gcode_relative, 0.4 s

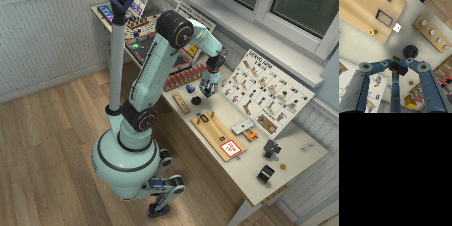R 387 120 867, -1 1 -100, -18 98 1, 19, tips 0 -17 145, 15 9 146, -15 9 146. Base. Camera -179 -645 1734, 27 61 -75, 92 -38 2

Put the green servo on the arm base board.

G91 G1 X-35.9 Y-72.3 Z-15.6 A0.0 B0.2 C-0.8 S4.4
M100 (middle) 1.2 1.4 -0.9
